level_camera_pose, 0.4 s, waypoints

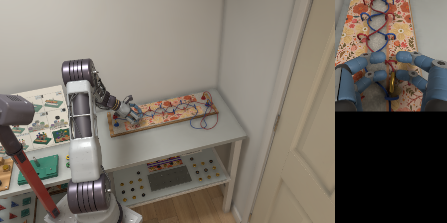R -205 1039 1138, 69 70 17, 26 -2 -97, 15, tips 18 -16 131, 18 16 131, -18 16 131, -18 -16 131. Camera 1082, -3 66 75, 100 5 0
R449760535569570517526498403015t500500500i500500500m500500500r500500500

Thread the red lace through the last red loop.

R451760535569570517526498403015
